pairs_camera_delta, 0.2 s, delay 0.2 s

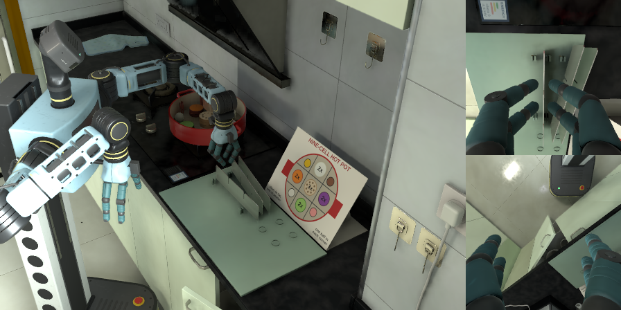R -274 112 1359, 0 82 58, 18 -57 80, 112, tips 19 -66 131, 19 66 131, -19 66 131, -19 -66 131. L -29 11 1854, 0 81 58, 85 -31 43, 13, tips 18 15 131, 19 -15 131, -19 -14 131, -19 14 131. Base. Camera 1213, 0 -82 -58

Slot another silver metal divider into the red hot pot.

R: position x=+0 y=-1 z=+0 thumb thumb_x=+0 thumb_y=+0 thumb_z=+0 index index_x=+0 index_y=+0 index_z=+0 middle middle_x=+0 middle_y=+0 middle_z=+0 ring ring_x=+0 ring_y=+0 ring_z=+0 | L: position x=+1 y=+9 z=+3 rotation rx=-0.4 ry=+0.2 rz=-0.2 grip=-1 thumb thumb_x=+0 thumb_y=+0 thumb_z=+0 index index_x=+0 index_y=+0 index_z=+0 middle middle_x=+0 middle_y=+0 middle_z=+0 ring ring_x=+0 ring_y=+0 ring_z=+0 | base forward=+0 left=+0 turn_left=+0.0
